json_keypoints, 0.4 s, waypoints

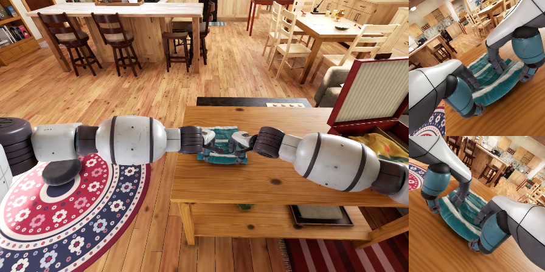R 691 -141 834, 6 9 -99, 97 21 7, 45, tips 21 26 153, 30 91 155, 6 91 154. L 702 -21 835, 6 -9 -99, -97 23 -8, 45, tips 21 -25 153, 30 -91 155, 6 -91 154. Base. Head 0 45. Camera 195 0 1449, 71 0 -71, 0 -100 0
{"right": {"points": [684.1, -151.3, 953.6, 659.4, -147.5, 831.8, 722.6, -133.6, 836.7], "thumb": [21.4, 25.8, 153.2], "index": [30.1, 90.9, 154.8], "middle": [5.9, 91.2, 154.5]}, "left": {"points": [694.6, -10.6, 953.9, 670.1, -13.7, 832.0, 733.5, -28.7, 837.1], "thumb": [21.2, -25.4, 153.3], "index": [29.6, -91.0, 154.7], "middle": [5.9, -91.3, 154.3]}, "base": [0.0, 0.0, 0.000], "head": [-0.002, 0.785]}

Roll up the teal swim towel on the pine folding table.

{"right": {"points": [683.9, -151.0, 926.2, 658.6, -147.9, 803.6, 728.0, -132.6, 810.5], "thumb": [21.4, 21.8, 153.2], "index": [30.1, 93.9, 154.8], "middle": [5.9, 94.2, 154.4]}, "left": {"points": [689.3, -10.5, 926.6, 664.8, -13.1, 804.0, 733.2, -29.2, 811.0], "thumb": [21.2, -22.9, 153.3], "index": [29.6, -93.9, 154.7], "middle": [5.8, -93.9, 154.3]}, "base": [0.0, -0.1, 0.000]}
